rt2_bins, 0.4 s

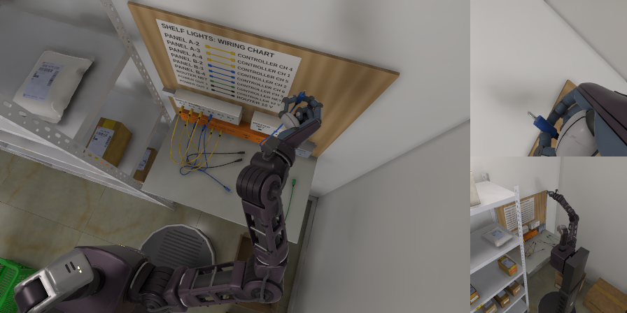R 553 -350 1552, 93 38 0, 38 -92 -10, 2, tips 15 28 90, 16 48 91, 6 38 54, -9 35 48, -18 35 43. Base. Camera 250 -314 1977, 31 10 -94, 31 -95 1

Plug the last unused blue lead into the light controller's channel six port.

0 128 128 128 128 128 128 255 128 128 128 128 128 128 128 128 128 128 128 128 128 128 128 128 128 128
